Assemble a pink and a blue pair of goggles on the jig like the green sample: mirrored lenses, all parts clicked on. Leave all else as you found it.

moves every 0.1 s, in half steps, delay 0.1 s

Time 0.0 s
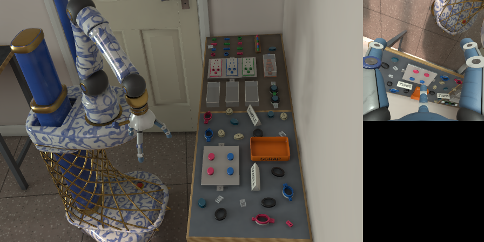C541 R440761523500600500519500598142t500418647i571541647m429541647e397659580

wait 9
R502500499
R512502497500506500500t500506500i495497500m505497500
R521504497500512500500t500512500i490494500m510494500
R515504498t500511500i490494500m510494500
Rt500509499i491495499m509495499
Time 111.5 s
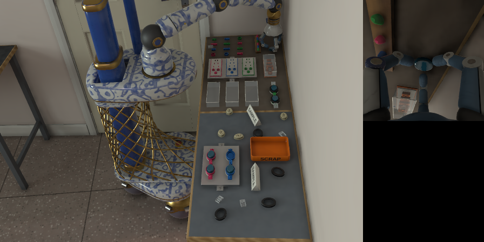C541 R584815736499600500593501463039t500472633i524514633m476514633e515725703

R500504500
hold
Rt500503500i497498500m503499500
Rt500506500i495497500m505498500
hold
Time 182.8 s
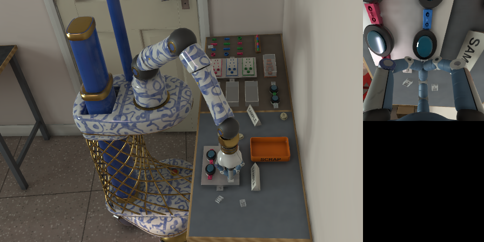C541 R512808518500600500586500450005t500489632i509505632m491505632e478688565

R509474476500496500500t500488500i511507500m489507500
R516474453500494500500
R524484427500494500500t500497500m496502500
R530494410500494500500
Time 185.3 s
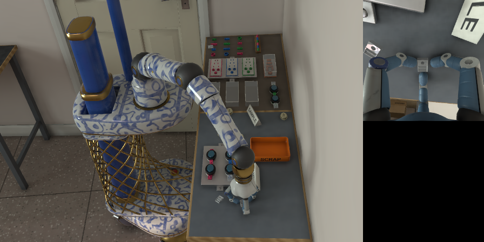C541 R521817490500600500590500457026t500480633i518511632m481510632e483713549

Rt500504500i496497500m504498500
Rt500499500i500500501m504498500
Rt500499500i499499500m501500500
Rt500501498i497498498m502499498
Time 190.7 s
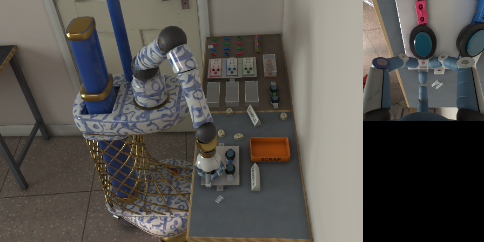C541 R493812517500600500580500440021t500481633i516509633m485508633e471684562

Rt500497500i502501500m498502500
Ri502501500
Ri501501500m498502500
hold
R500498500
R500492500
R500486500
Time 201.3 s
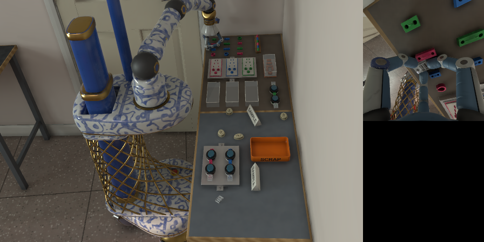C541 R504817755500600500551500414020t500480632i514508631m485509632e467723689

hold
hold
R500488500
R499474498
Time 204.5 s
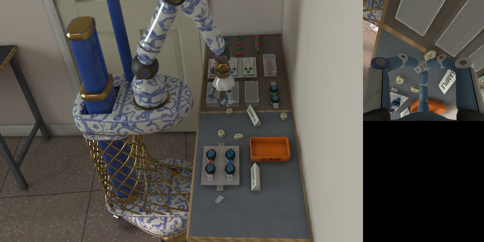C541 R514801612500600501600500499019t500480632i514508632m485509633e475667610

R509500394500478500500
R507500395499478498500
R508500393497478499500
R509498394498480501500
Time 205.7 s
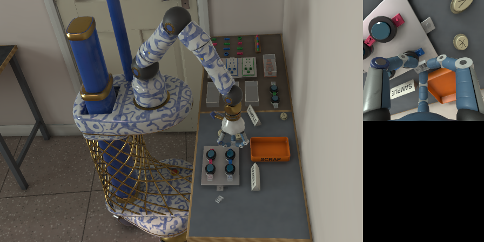C541 R518804553500600501591500541019t500480632i514508632m485509633e476676578

hold
hold
R495504508
R490510515499498498500
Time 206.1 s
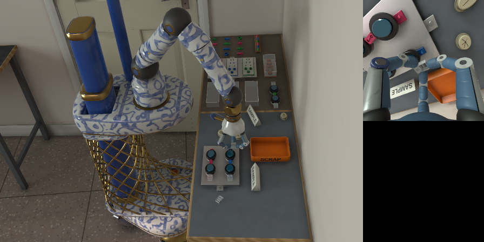C541 R518804553500600500591500541019t500480632i514508632m485509633e476676578

R490516518i500499500m504495497
R491518517
R494518513
R495514508498500501500
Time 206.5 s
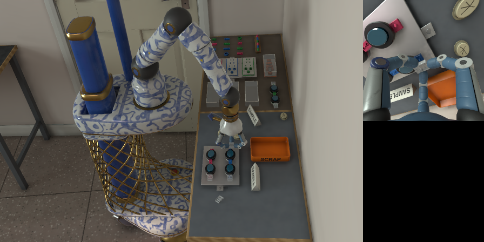C541 R516808557501600500591499542020t500480632i514508633m485509633e477677578

R498512504
R501510502
R500508500
R500508500
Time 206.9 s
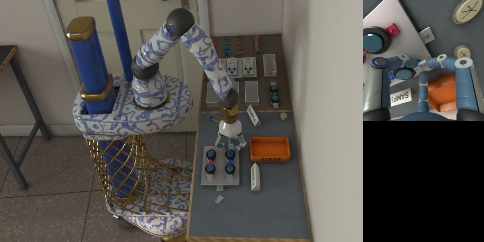C541 R516810557500600499591500542020t500480632i514508633m485509633e479678578

R498508501
R500508500
R500508500
Rt500502500i496499497
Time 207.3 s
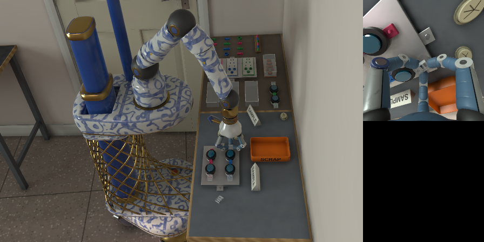C541 R516811557500600499591500542018t500482630i515507633m486508632e479679578

R499504498
Rt500503499i498500499
hold
hold
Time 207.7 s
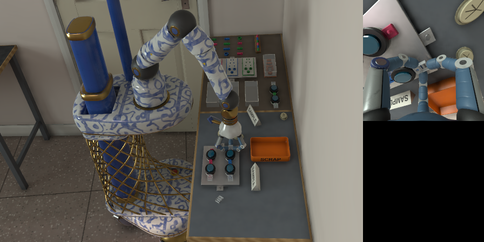C541 R516812557500600499591500542018t500481632i513507631m485508632e480679578

Rt500502499i499499500m502498499
Rt500499500i499500500m501500500
Ri501500500m499500500
Rt500498500i502501500m498501500
Rt500498500m498501500
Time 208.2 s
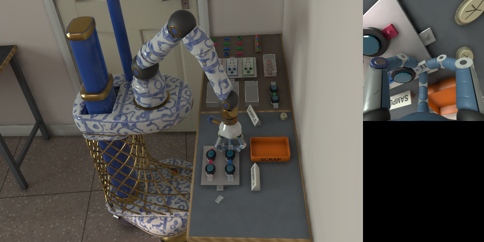C541 R516812557500600499591500542021t500479632i515508631m484509632e480679578

Ri502501500
hold
Rt500501500i502502500m498501500
R500496500i502502501
R500488500
R500484500t500500501i502501501
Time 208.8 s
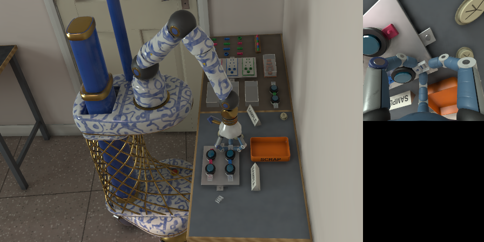C541 R516812557500600499591500542025t500479632i517510632m482510633e479679578

R500486500
R500492500t500505500i496497500m504498500
R501498497i496497500
Rt500505500i496497500m505498500
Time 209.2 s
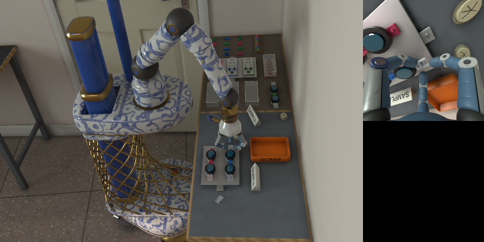C541 R516809557500600499591500542025t500480633i518510633m482510633e478677579

R500500496t500504500i496498500m505498500
R500500496t500503500i496498500m504498500
R500500496t500504500i496498500m504497500
R500500496t500504500i496498500m504497500
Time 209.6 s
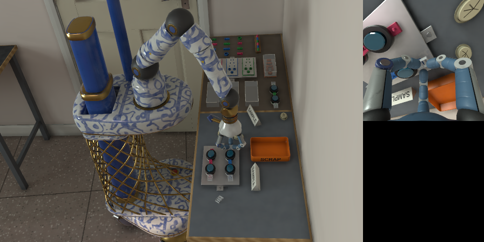C541 R516809556500600499591500542013t500486633i512507633m488507633e478678578

R500500496t500504500i496498500m504497500
R500500496503500501500t500504500i496498500m505497500
R500500496t500505500i496497500m505498500
R498504497500500500500t500505500i495497500m504498500
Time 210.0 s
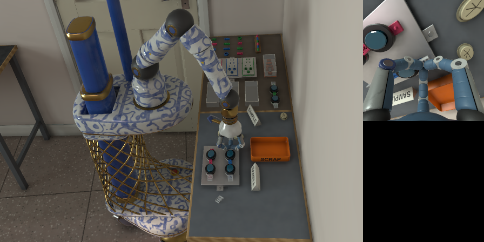C541 R516809555500600500591500542002t500491633i508505633m492504633e478678577

R498510501t500501499i498499498m503499498
R498516501t500505497i493496495m507495495
R500522500t500510493i487492489m514492489
R498524501t500514490i481489484m519489484
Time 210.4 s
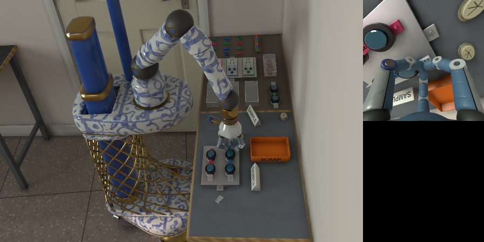C541 R516810555500600500591500542000t500493632i507504632m494505632e478678577

R498526501
R498524501i483490486m517489486
R498524501t500512492
hold
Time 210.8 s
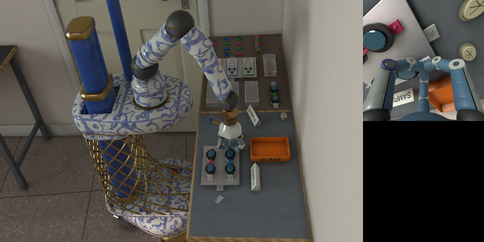C541 R516811555501600499591500542000t500494630i506503631m495504631e478679577

hold
R498512501t500511493i485492488m515490488
R498502501t500504498i492496495m507495495
R498492501t500496501i501501500m498500500
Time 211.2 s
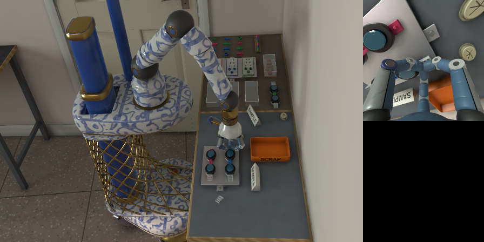C541 R516810555500600500591500542000t500494631i506503631m495504631e478679577

R498484501t500495502i503503502m496501502
R500478500500496500500t500491501i508505500m491504501
R500476496500492500500t500487501i511507501m488507501
R495474480500488500500t500489500i511506500m489506500
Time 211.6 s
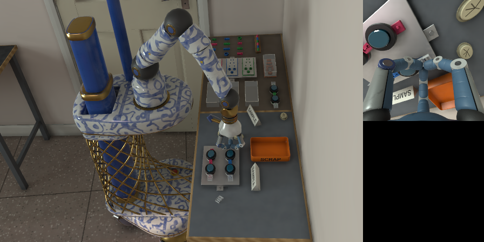C541 R515807555500600500590500544010t500486633i511506632m489506632e475676578

R491472461500484500500
R488478437500484500500
R483488417500484500500
R478496406500484500500
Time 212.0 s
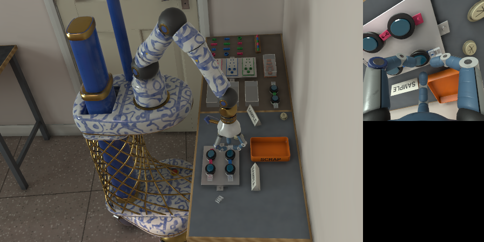C541 R514802547500600500585500553029t500478632i520511633m481511632e471675575

R478498401500484500500
R480500400500484500500
R479502398500484500500
R477502399500484500500
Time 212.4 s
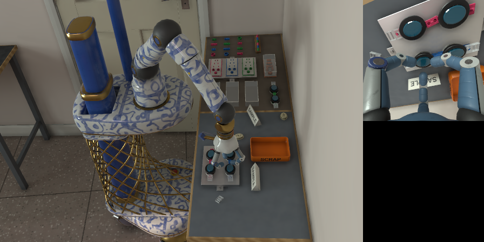C541 R508801523500600501577500564030t500477632i520511633m480511632e465683561

R479504403498484501500
R483510413497484499500
R485516428499484498500
R488516449497488499500
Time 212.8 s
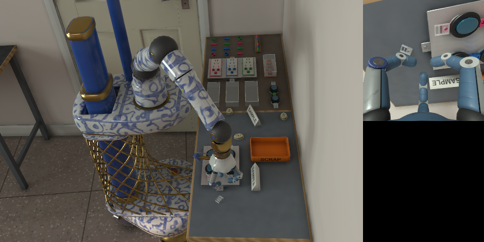C541 R504803502500600501568500573030t500477632i520511633m480511632e462692551

R493516469497492499500
R498510485
R500504496500498500500
hold
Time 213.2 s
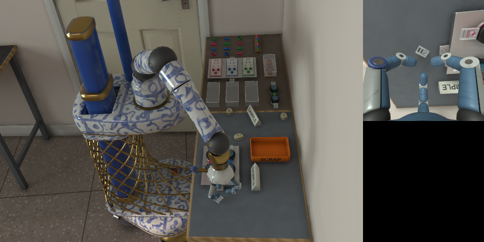C541 R502806496500600500564500577030t500477632i520511633m480511632e462695548

hold
R495510499
R490522499500502500500
R488530500
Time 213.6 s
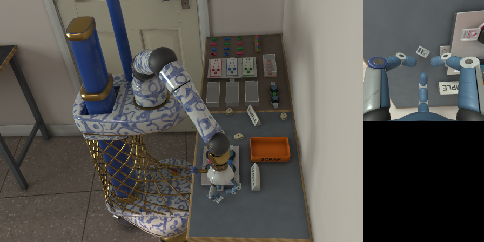C541 R502807496500600500564500577030t500477632i520511633m480511632e462696547

R488534500
R493534500
R497530499
R500520500
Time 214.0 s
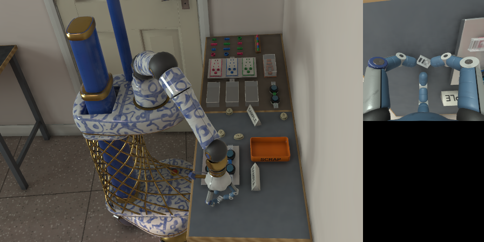C541 R500814496500600501564500576030t500477632i520511633m480511632e462699545

R500512500
hold
hold
Rt500504500i498499500m502499500
Rt500506500i496498500m504498500
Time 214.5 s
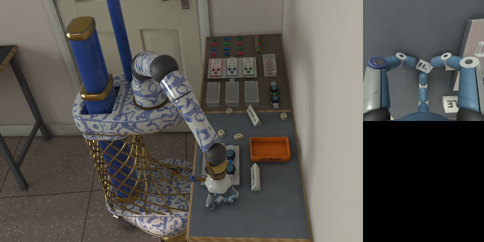C541 R500817496500600500564500576030t500477632i520511632m480511632e463700545

Ri496498500
Rt500504500i496498500m504498500
Rt500503500i496498500m504498500
Rt500499500i499500500m501500500
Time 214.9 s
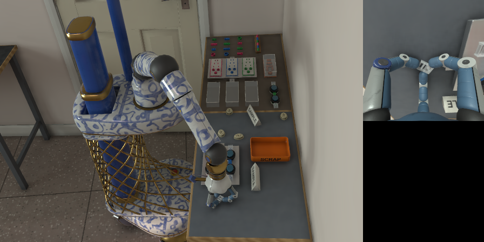C541 R500817496500600500564500576020t500483632i516509633m484509632e463700545

Rt500500499i497498498m503499498
Rt500501498i496498497m504498497
R500502500
hold
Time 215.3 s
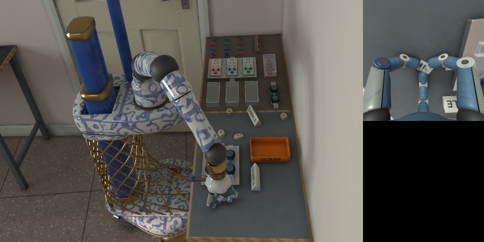C541 R500817496500600500564500576020t500483632i516509632m484509632e463700545

hold
R500490500
R500478500498502501500
R499470503498510501500
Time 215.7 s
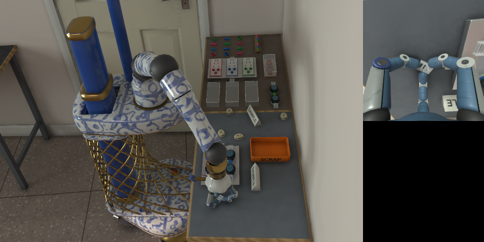C541 R500815496500600500565500576020t500483631i516509632m484508632e462700545

R500468504500518500500
R500470507500526500500
R498472513500534500500
R499472517500536500500
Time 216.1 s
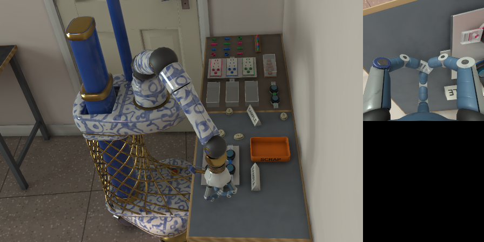C541 R499808498500600500578500562020t500483631i516509632m484508632e463693549

R498476520500536500500
R496480524500536500500
R498482527500536500500
R496486528501536502500t500501500
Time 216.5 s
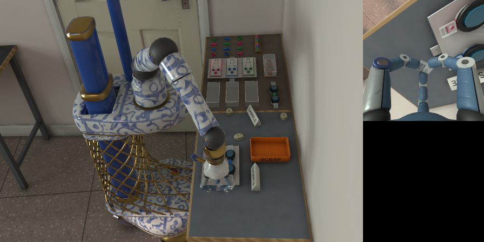C541 R499804502500600499591500542020t500483631i516509632m484508632e463689553

R497490530501536502500
R497492530500538500500
R495494531500536500500
R495496531502536499500
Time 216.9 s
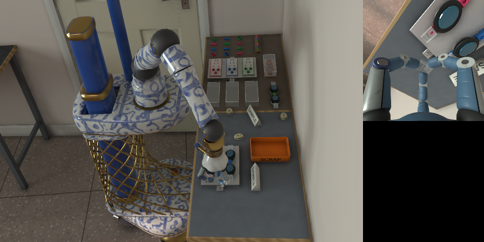C541 R498802509500600499599500511020t500483632i516509632m484508632e465683560

R496498533502536499500
R496498533501536502500
R496498533501536502500
R497498530500536500500
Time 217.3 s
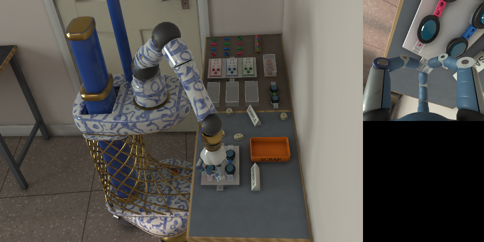C541 R497801516500600500599500487020t500483632i516509632m484508632e466681563

R495500531500536500500
R496500533500536500500
R496500533500536500500
R496500533501536502500
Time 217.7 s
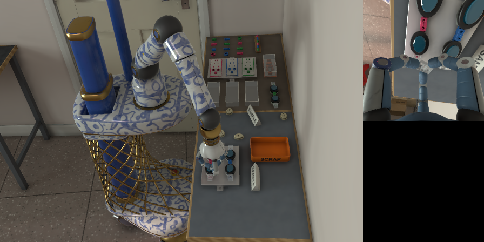C541 R497801523500600500592500460020t500483632i516509632m484508632e468678568

R495498531501536502500
R496500533500536500500
R496500533500536500500
R495500531500536500500
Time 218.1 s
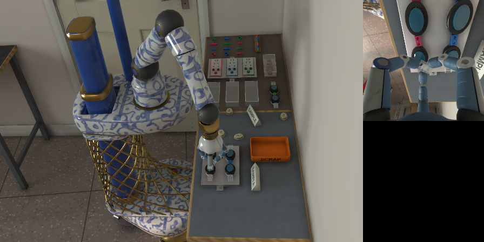C541 R496801531500600500574500433020t500483632i516509632m484508632e470675575

R496500533500536500500
R497498530500536500500
R498498532500536500500
R495500531501536502500
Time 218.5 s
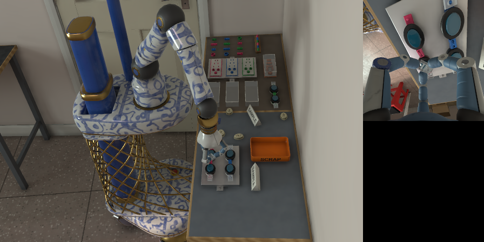C541 R495801538500600500553500415020t500483632i516509632m484508632e471673580

R496502533501536502500
R496502533500536500500
R495502531500536500500
R495502531500536500500
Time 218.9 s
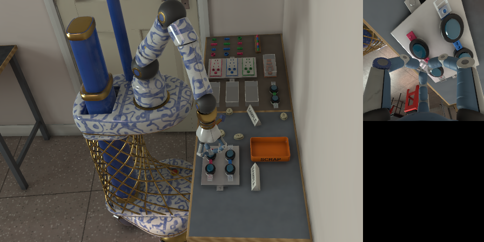C541 R494802545500600500528500404020t500483632i516509632m484508632e472671584

R496502533500536500500
R496504533500536500500
R497506530500534500500
R498508527500528500500
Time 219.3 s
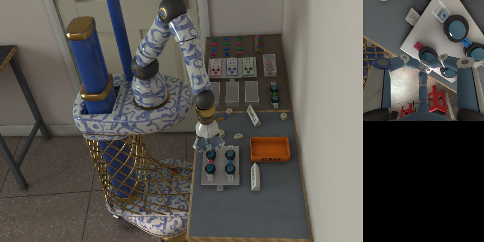C541 R493803551500600500501500400020t500483632i516509632m484508632e473670589

R497508525500522500500
R498506515500512500500
hold
hold
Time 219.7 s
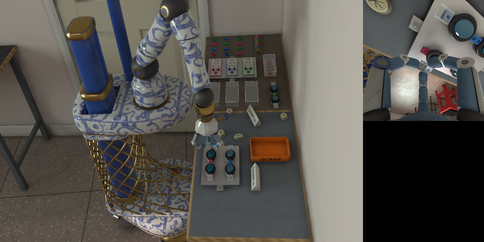C541 R493804555500600500490500400020t500483632i516509632m484508632e474670590

R499500498500500500500
R500500500
R506504506500502500500
R514510512
R517514513500504500500
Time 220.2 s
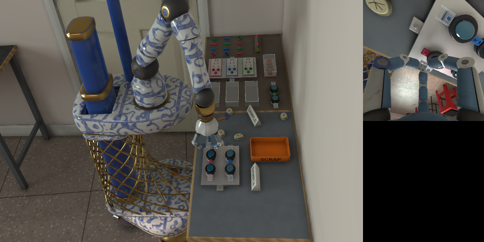C541 R494805556500600500490500401020t500483632i516509632m484508632e474670590

R514516512
R511516510500502500500
R507514508
R504510502
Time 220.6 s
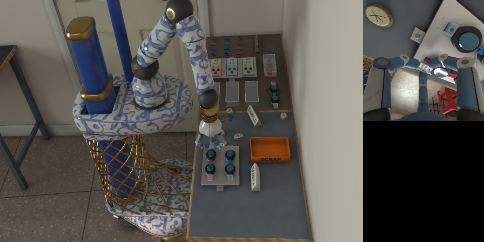C541 R497809559500600500487500401020t500483632i516509632m484508632e478673590

R500508500
R499508498
R500508500
R500508500
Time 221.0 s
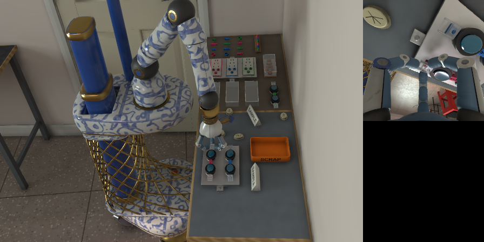C541 R497810558500600500487500401020t500483632i516509632m484508632e479674589

R500508500
R500506500
hold
Ri495499498
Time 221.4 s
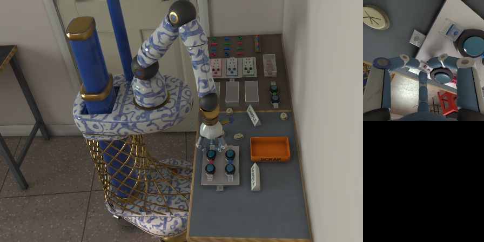C541 R497812558500600500487500401020t500483632i516509632m484508632e480675588

hold
hold
Rt500501500i498499499m502499499
Rt500500499i501500500m501500500
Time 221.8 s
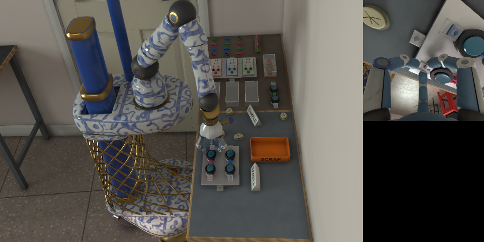C541 R497812558500600500487500401020t500483632i516509632m484508632e480675588

Rt500499500m499501500
Rt500498500i502501500m498501500
Rt500497500i502501500m498501500
Rt500498500
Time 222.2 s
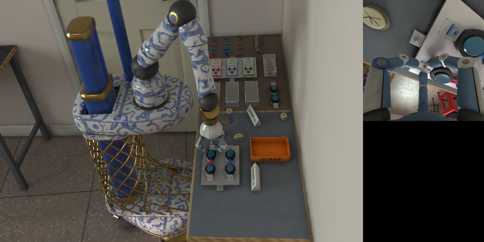C541 R497812558500600500487500401024t500481632i518509632m482509632e480675588

Rt500498500i501501500m499501500
hold
R500496500i500501500
R500488500
R500484500
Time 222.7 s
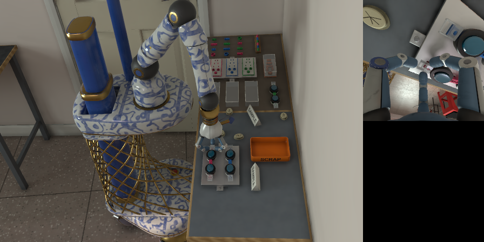C541 R497811558500600500487500401026t500479632i519510632m481510632e479674588

R500486500
R500492500t500505500i496498500m504498500
R499498498
R500500496i496498500m504498500
